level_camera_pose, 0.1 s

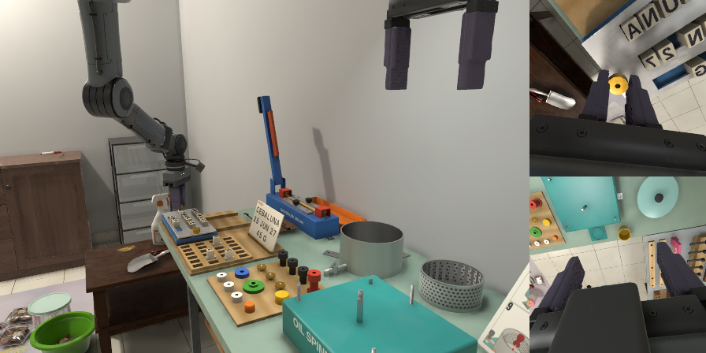R 191 -5 452, 0 100 0, 43 0 -90, 94. L -306 390 1261, 1 100 0, -34 1 -94, 24. Base. Camera 455, 0 23 97, 100 2 0
R548499363500600500543500410094 L424597565501600500466501406024 B500500500

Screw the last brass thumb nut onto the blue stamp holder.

L424598565501600500466501406016
